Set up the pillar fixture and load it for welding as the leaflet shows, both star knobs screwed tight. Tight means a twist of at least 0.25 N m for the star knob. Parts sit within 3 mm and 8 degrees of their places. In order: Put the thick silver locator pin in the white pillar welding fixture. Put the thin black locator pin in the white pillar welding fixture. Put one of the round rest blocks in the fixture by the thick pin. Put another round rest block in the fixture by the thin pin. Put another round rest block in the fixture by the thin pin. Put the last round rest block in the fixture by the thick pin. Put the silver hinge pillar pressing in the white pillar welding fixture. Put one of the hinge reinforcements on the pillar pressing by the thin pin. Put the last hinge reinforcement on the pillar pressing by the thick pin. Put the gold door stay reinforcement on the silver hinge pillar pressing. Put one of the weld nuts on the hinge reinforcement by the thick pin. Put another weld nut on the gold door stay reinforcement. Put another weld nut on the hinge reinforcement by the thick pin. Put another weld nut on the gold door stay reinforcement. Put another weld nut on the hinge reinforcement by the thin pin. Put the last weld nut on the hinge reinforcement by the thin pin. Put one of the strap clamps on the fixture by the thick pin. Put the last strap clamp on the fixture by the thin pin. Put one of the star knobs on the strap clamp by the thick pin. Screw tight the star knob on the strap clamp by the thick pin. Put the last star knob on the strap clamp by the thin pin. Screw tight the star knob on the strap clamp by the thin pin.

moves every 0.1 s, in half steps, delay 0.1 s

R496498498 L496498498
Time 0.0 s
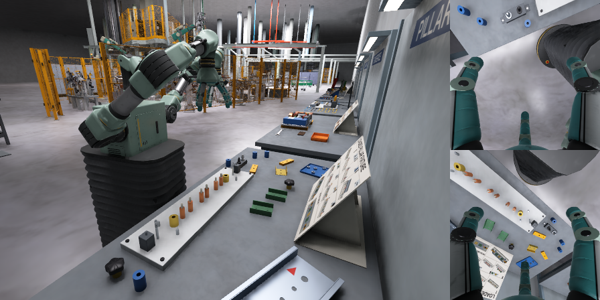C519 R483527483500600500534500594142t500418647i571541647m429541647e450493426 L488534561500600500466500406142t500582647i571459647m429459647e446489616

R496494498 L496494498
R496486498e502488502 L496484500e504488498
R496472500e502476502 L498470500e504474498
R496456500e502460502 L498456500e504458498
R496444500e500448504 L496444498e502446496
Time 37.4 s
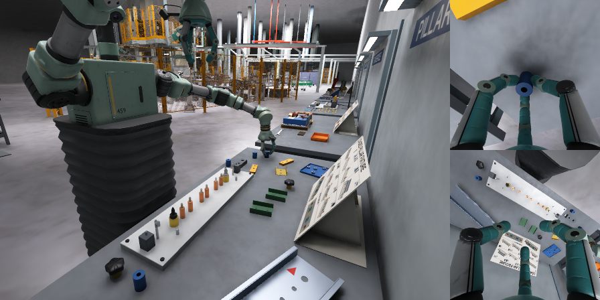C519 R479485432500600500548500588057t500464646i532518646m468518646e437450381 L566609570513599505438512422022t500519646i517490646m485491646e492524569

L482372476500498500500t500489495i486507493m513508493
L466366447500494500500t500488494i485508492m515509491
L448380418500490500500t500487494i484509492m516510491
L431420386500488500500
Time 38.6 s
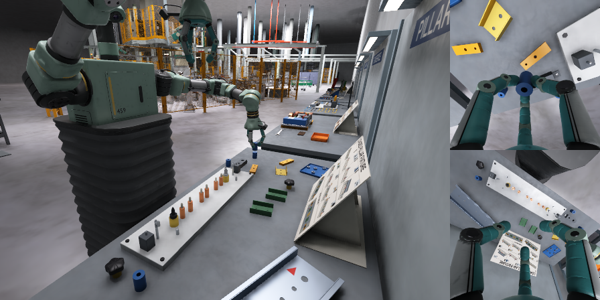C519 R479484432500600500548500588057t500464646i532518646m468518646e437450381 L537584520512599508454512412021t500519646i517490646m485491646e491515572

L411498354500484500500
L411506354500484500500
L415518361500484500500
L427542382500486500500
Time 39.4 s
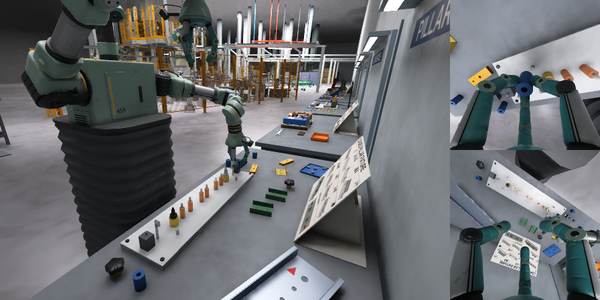C519 R479485432500600500548500588057t500464646i532518646m468518646e437450381 L514596482510599510468512406021t500519646i517490646m485492646e506529546

L494522498
hold
L498502498
hold
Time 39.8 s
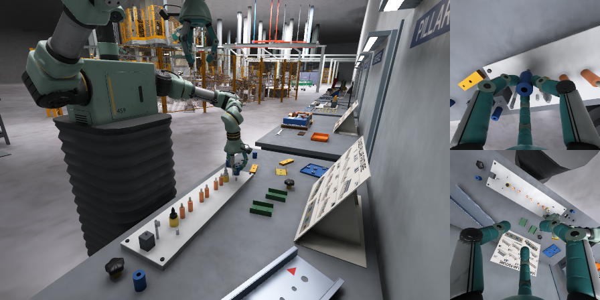C519 R479484432500600500548500588057t500464646i532518646m468518646e437450381 L514599481510599509468512406021t500519646i517490646m485492646e505531545

hold
hold
hold
L496494500500498498500
hold
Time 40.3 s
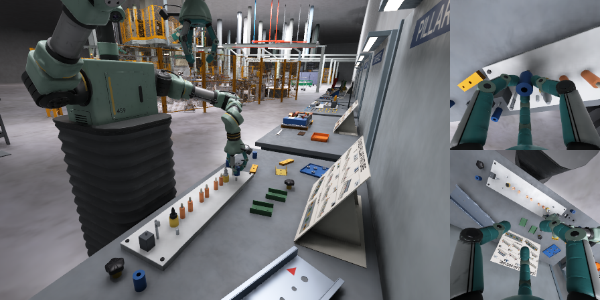C519 R479484432500600500548500588057t500464646i532518646m468518646e437450381 L514599481510599509468512406021t500519646i517490646m485492646e505531545

hold
hold
L498498500
L498502500500500502500
L498506500498500504500
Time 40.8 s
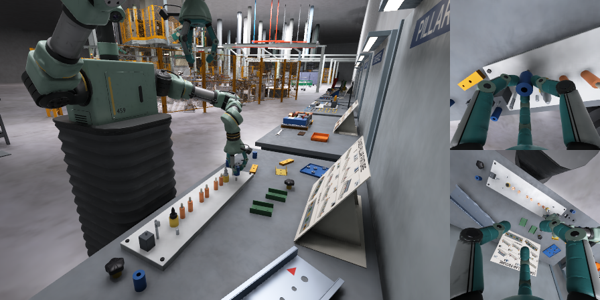C519 R479484432500600500548500588057t500464646i532518646m468518646e437450381 L514599481510599509468512406021t500519646i517490646m485492646e505531545

L496508500498500506500
L496508502
L496510502
L498510500
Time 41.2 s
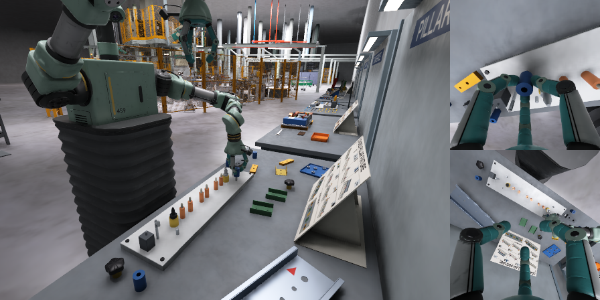C519 R479484432500600500548500588057t500464646i532518646m468518646e437450381 L514601482508599508468510406021t500519646i517490646m485492646e505532546

L498510500
L496510500
L496510500
L496510500
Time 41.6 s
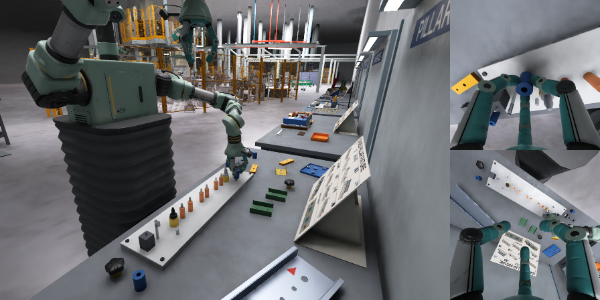C519 R479484432500600500548500588057t500464646i532518646m468518646e437450381 L514603482508599508468510406021t500519646i517490646m485491646e504533546

L496510498
L496510498
L498510498
L498510500
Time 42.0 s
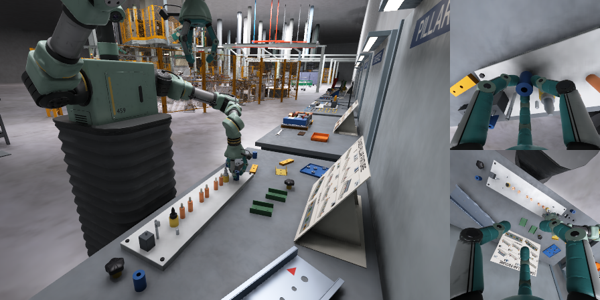C519 R479484432500600500548500588057t500464646i532518646m468518646e437450381 L514606481508599508468510406021t500519646i517490646m485491646e504534545

hold
L498502500500500500500
L498496500
hold
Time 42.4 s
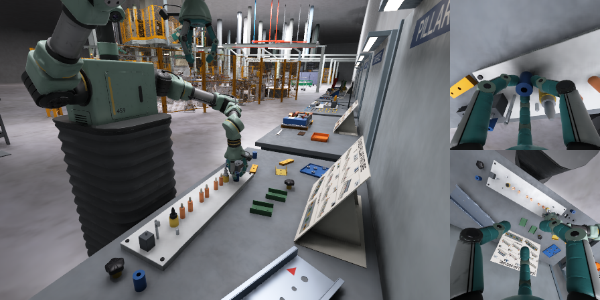C519 R478484432500600500548500588057t500464646i532518646m468518646e437450381 L514607481507599508468510406021t500519646i517490646m485491646e504535545

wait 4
Lt500490496i489507495m511508494
Lt500497499i497502499m503502499
Lt500501500i501500500m499500500
Lt500502500i502499500m498499500
Lt500503500i502498500m497498500
Lt500504500i503498500m496497500
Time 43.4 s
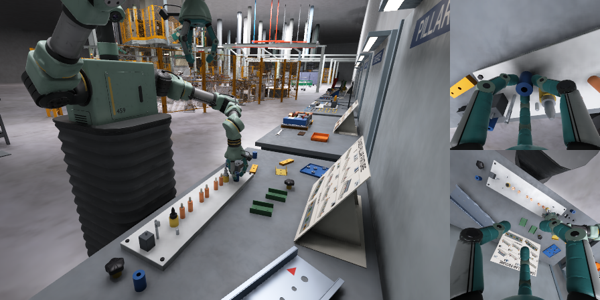C519 R479484432500600500548500588057t500464646i532518646m468518646e437450381 L514606482507599508468510406026t500522647i519489647m483490647e504535545

Lt500512500i510494500m488493500
Lt500513500i512493500m487492500
hold
hold
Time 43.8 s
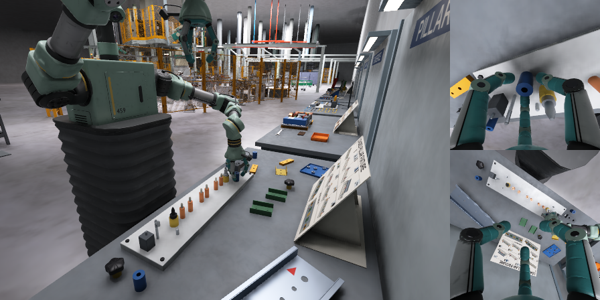C519 R479484432500600500548500588057t500464646i532518646m468518646e437450381 L514606482507599508468510406053t500535647i530483647m471483647e504535545

hold
hold
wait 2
L496492500
L496474500
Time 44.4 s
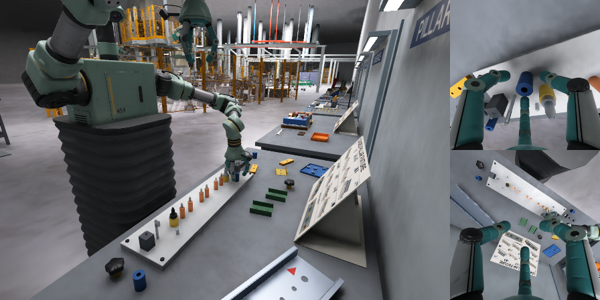C519 R479484432500600500548500588057t500464646i532518646m468518646e437450381 L514606482507599508468510406057t500536647i532482647m469481647e504535545

L498450502
L503422512500494500500
L510408531498482500500
L526414570496458500500
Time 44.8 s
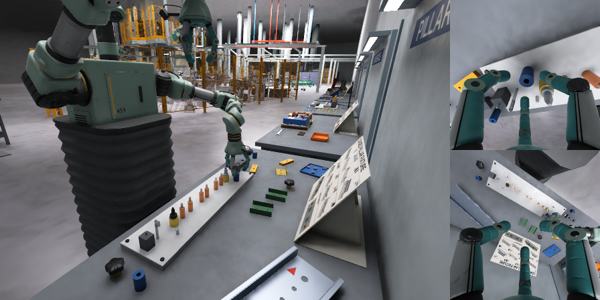C519 R479485432500600500548500588057t500464646i532518646m468518646e437450381 L515597483507599508471510405057t500536647i532482647m469481647e505529548

L540434607492436499500
L551462639492420497500
L556482653490414497500
L558494657492410497500
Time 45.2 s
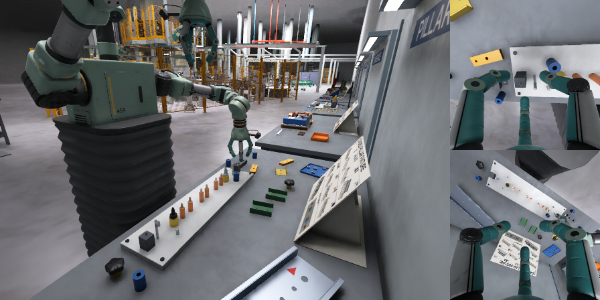C519 R479484432500600500548500588057t500464646i532518646m468518646e437450381 L522588503505600506510506401057t500536647i532482647m469481647e496522565

L560496655492410499500
L560496653494410500500
L560496653494410500500
L558496655494410500500
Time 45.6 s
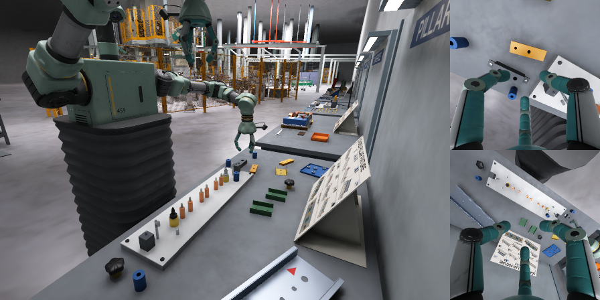C519 R479484432500600500548500588057t500464646i532518646m468518646e437450381 L532588528503600504558502419057t500536647i532482647m469481647e485516578

L558498655494410500500
L558500655494410500500
L556510649496414502500
L548530628496426502500
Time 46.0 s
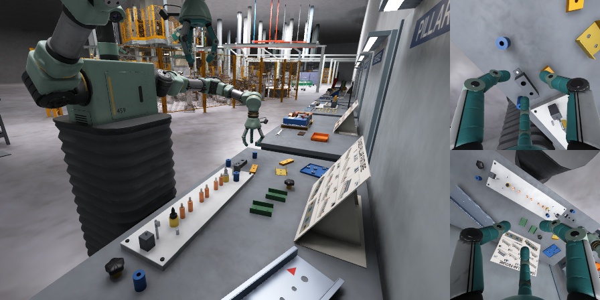C519 R479484432500600500548500588057t500464646i532518646m468518646e437450381 L542589554501600501591500458057t500536647i532482647m469481647e480512583

L536548599498442502500
L519554560500464500500
L510548531
L501532510500494498500
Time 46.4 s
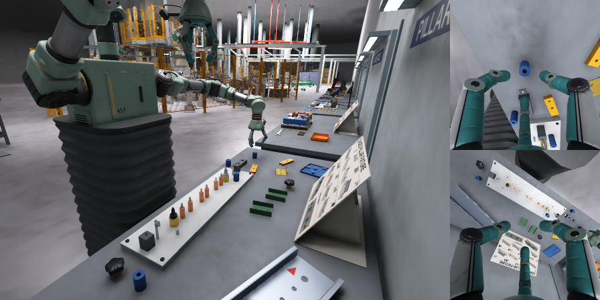C519 R479485432500600500548500588057t500464646i532518646m468518646e437450381 L547598568499600500599501484057t500536647i532482647m469481647e481516581

L498520502500498498500
L496508500
hold
hold
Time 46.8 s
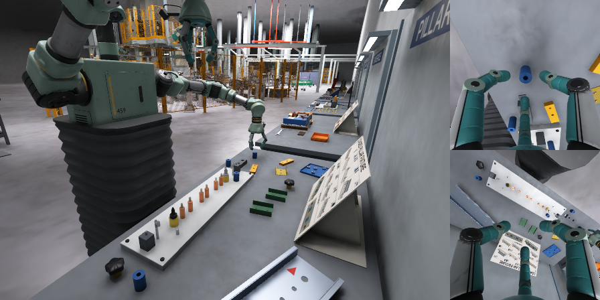C519 R479484432500600500548500588057t500464646i532518646m468518646e437450381 L547601568500600500599500484057t500536647i532482647m469481647e482517581

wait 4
L496510496t500495500i495503500m505503500
L496524494
L496536494t500495500i495503500m505503500
L496538496t500495500i495503500m505503500
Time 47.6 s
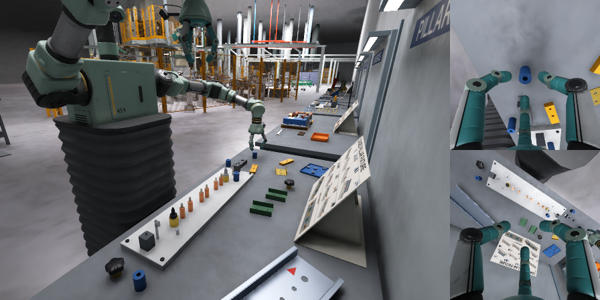C519 R479484432500600500548500588057t500464646i532518646m468518646e437450381 L547603567500600500599500484048t500532647i528484647m473484647e483518580

L496538498t500495500i495503500m505503500
L496534500t500495500i495503500m505503500
L496522500t500495500i495503500m505503500
L496510500t500495500i495503500m505503500
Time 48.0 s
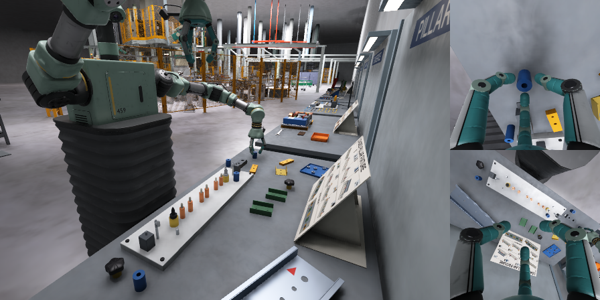C519 R479485432500600500548500588057t500464646i532518646m468518646e437450381 L547610567500600500599500484036t500526647i522487647m478487647e484521578

Lt500495500i495503500m505503500
Lt500495500i495503500m505503500
Lt500495500i495503500m501501500
Lt500495500i499501499m500501499
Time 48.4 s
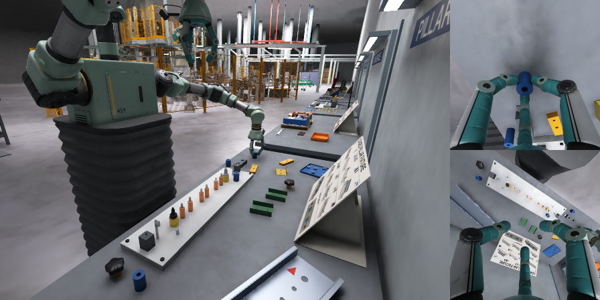C519 R479484432500600500548500588057t500464646i532518646m468518646e437450381 L547611567500600500599500484024t500520647i517490648m482489648e484522578

Lt500497498i494503497m506504497
Lt500492496i488507494m514508494
Lt500488493i482510490m519511490
Lt500487494i482510490
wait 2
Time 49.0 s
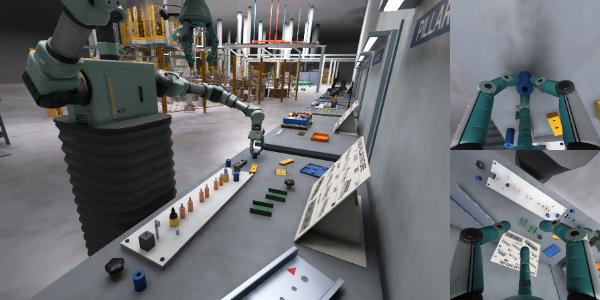C519 R479484432500600500548500588057t500464646i532518646m468518646e437450381 L547611567500600500599500484021t500518646i516491647m484491647e484522578

L496470498
L494440496
L489396485500506500500
L478368468500512500500
L461362439500526500500
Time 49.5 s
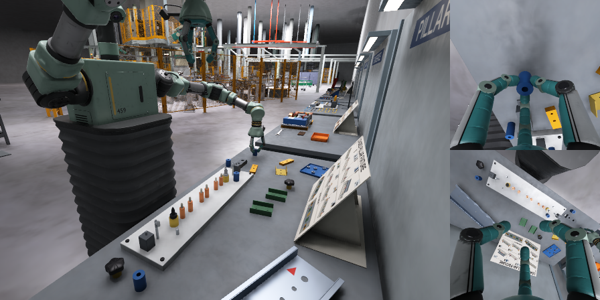C519 R479485432500600500548500588057t500464646i532518646m468518646e437450381 L547601566500600500599500483021t500518646i516490647m484491647e481515582

L443374411500536500500
L425406384500550500500
L416436367500556500500
L409466356500560500500
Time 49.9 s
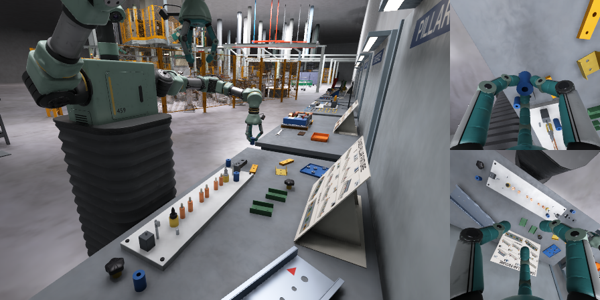C519 R478484432500600500548500588057t500464646i532518646m468518646e437450381 L538582551500600500593500463021t500518646i516490647m484491647e477509585

L408484350500562500500
L406492350500564502500
L406496350500564502500
L406496350500564502500e563542443
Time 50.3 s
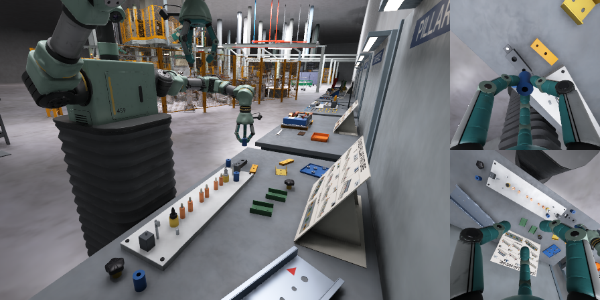C519 R479485432500600500548500588057t500464646i532518646m468518646e437450381 L523579527500600500574500433021t500518646i516490647m484491647e482513581

L404496350500562500500
L404496350500562500500
L404496350500562500500
L406496350498562502500
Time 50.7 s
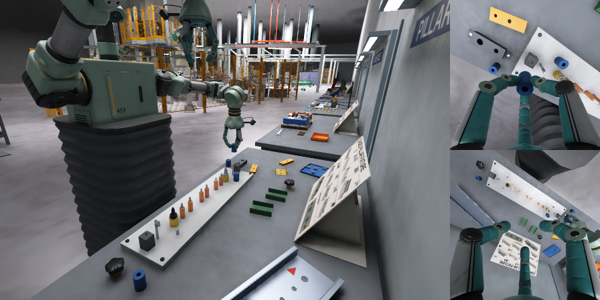C519 R479484432500600500548500588057t500464646i532518646m468518646e437450381 L506579499501600501541500409021t500518646i516490647m484491647e494521568

L408496350498564502500i484510491m518509491
L406496350500564502500
L406496350500564500500
L404496350500562500500
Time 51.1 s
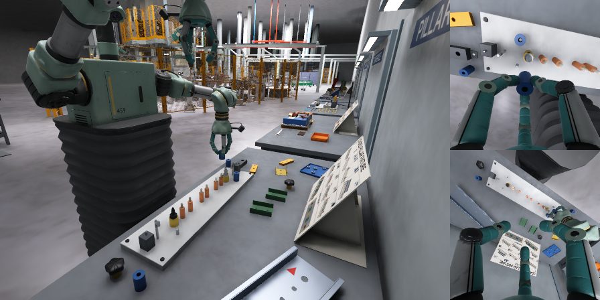C519 R479485432500600500548500588057t500464646i532518646m468518646e437450381 L493579478500600500511500401021t500518646i516491647m484490647e508528541

L406496350498562500500
L406496350500562500500
L406496350500562500500
L403496352500564500500e486502302
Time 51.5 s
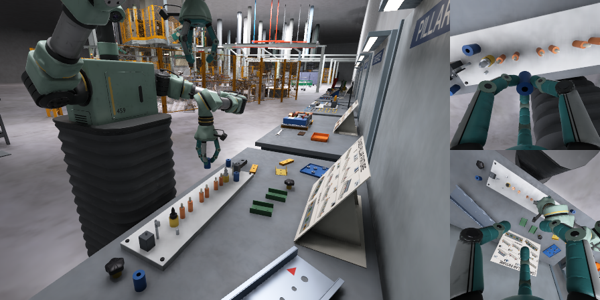C519 R479484432500600500548500588057t500464646i532518646m468518646e437450381 L477579450500600501471501404021t500518646i516491647m484490647e513529507

L403496352498564500500e469500313
L405498352498564500500
L405502352498562500500
L407518354498562500500
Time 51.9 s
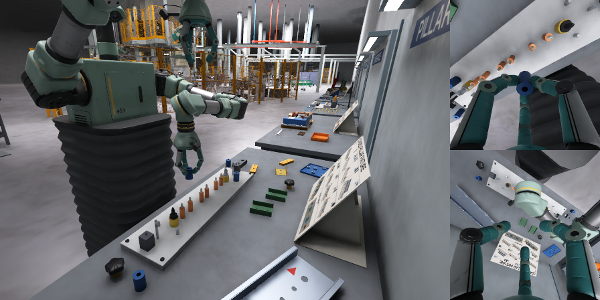C519 R479484432500600500548500588057t500464646i532518646m468518646e437450381 L464580428500600501442501419021t500518646i517491647m484490647e507528476

L411534360498558502500e423508363
L423560382498550502500e422526391
L439578407498538502500e432542424
L462578443498524500500e451544458
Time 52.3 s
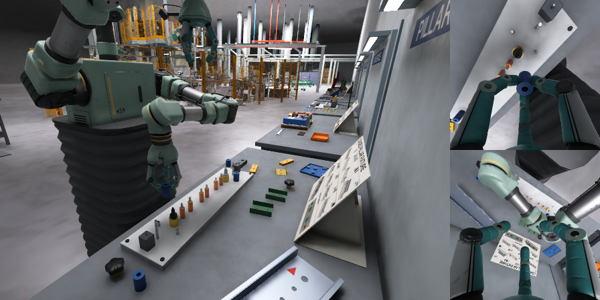C519 R478484432500600500548500588057t500464646i532518646m468518646e437450381 L450586406500600501419500441021t500518646i517491647m485490647e494530456

L480564470498514500500e469542483
L495542492
L498526502i483509491m516510491
L500512502
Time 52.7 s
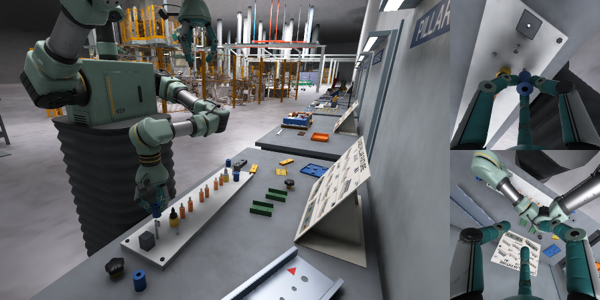C519 R478484432500600500548500588057t500464646i532518646m468518646e437450381 L446597400500600500414500448021t500518646i517491647m485490647e490536453

hold
hold
hold
hold
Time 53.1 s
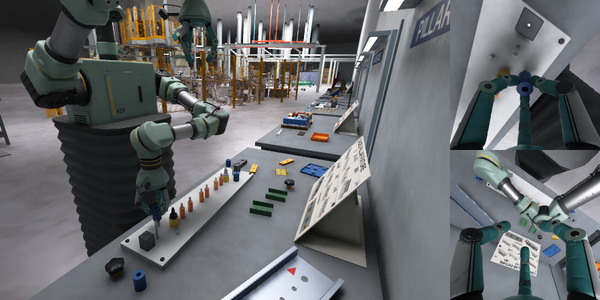C519 R478484432500600500548500588057t500464646i532518646m468518646e437450381 L446598400500600500414500448021t500518646i516491647m484490647e490536454

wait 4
L502498506
hold
hold
hold
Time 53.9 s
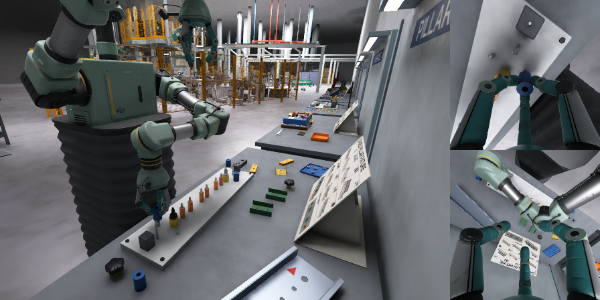C519 R478484432500600500548500588057t500464646i532518646m468518646e437450381 L447598400500600500414500448021t500518646i516491647m484490647e491537454

hold
L498500502
L500504502
L500508504502500500500
L500508504
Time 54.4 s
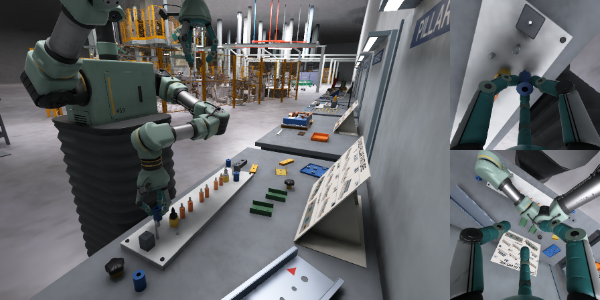C519 R478484432500600500548500588057t500464646i532518646m468518646e437450381 L447599400500600500414500448021t500518646i516491647m484490647e490537454

L500510504
L498510502
L498510502500500498500
L498510500
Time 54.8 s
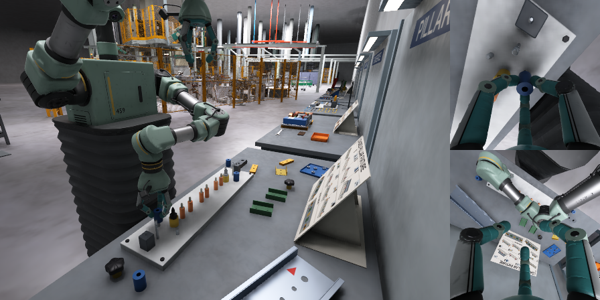C519 R478484432500600500548500588057t500464646i532518646m468518646e437450381 L447602400500600501414501448021t500518646i516491647m484490647e490538455

L498510502e498500498
L500512502e500496498
L500512502e502494498
L500510502
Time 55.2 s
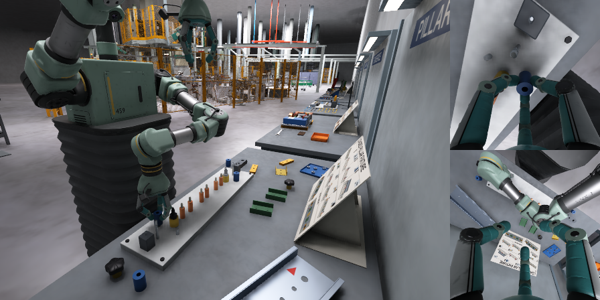C519 R478484432500600500548500588057t500464646i532518646m468518646e437450381 L447604400500600501414501448021t500518646i516491647m484490647e490538454

L500510502
L500510504
L500510504
hold
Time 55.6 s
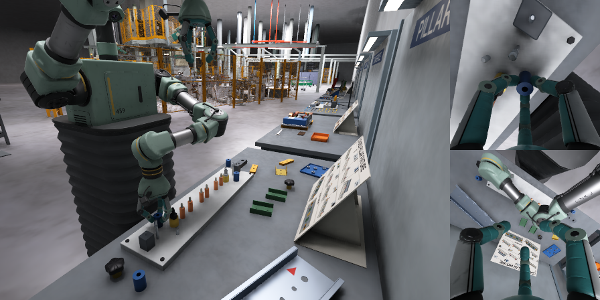C519 R478484432500600500548500588057t500464646i532518646m468518646e437450381 L447606400500600501414501448021t500518646i516491647m484491647e489539454

hold
L500496502
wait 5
L500498504t500493497i491504496m508505496
Lt500500499i499500500m501500500
Lt500501500i501499500m499499500
Lt500502500i502499500m498499500
Lt500503500i503498500m497498500
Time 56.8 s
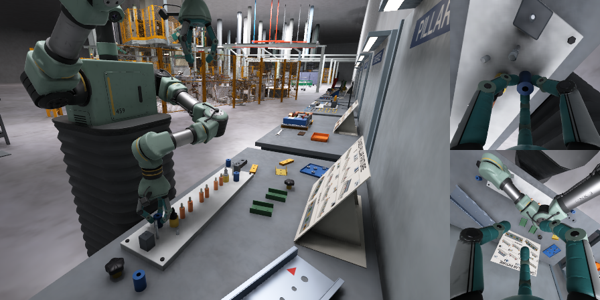C519 R478484432500600500548500588057t500464646i532518646m468518646e437450381 L447606400500600501414501448025t500521647i518490647m483490647e490539454

Lt500507500i507496500m493496500
Lt500516500i513492500m486492500
Lt500513500
Lt500507500
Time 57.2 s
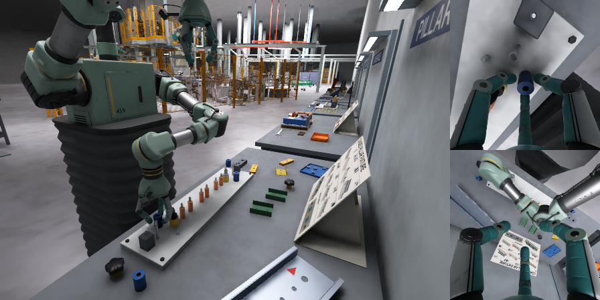C519 R478484432500600500548500588057t500464646i532518646m468518646e437450381 L447606401501600501414501448047t500533647i527485647m473485647e490539454

hold
hold
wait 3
L498486502
L498466502
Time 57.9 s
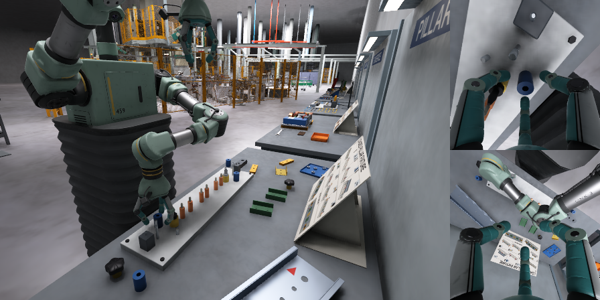C519 R478484432500600500548500588057t500464646i532518646m468518646e437450381 L447605401501600501414501448058t500536647i532482647m468481647e490538454

L502440502
L509416507500498500500
L535408519500490500500
L571412538500478500500
